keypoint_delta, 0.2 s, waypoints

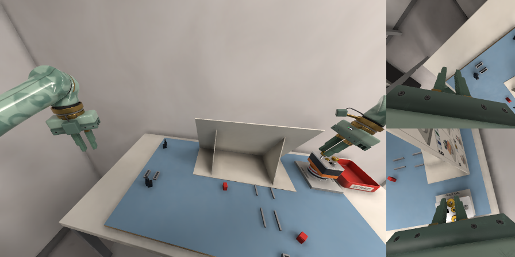R 523 338 388, -43 90 9, 20 0 98, 19. L -363 285 352, 0 100 0, 93 0 38, 20. Base. Head -8 31. Camera 493, 0 52 86, 100 0 0

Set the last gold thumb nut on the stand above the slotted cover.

R500504500504499517496499481 L500500500 B500500500
